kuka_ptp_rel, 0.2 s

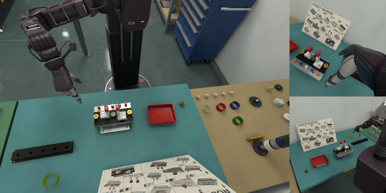R joints 10 79 6 107 83 -67 32, 460 -369 245, 5 32 -94, 99 -15 0, 57, tips 13 -9 104, 13 86 105, 5 36 63, -9 34 56, -18 33 50. Torso joints 691. Base. Camera 831 -291 749, -45 28 -85, 37 92 10

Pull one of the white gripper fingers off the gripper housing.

PTP_REL {A1 6.85, A2 -4.11, A3 -7.71, A4 -1.83, A5 -3.24, A6 0.98, A7 2.02}
GRIP(38.8)
SET_thumb({thumb_x 0.0, thumb_y 6.1, thumb_z 0.6})
SET_index({index_x 0.0, index_y -6.6, index_z 0.7})
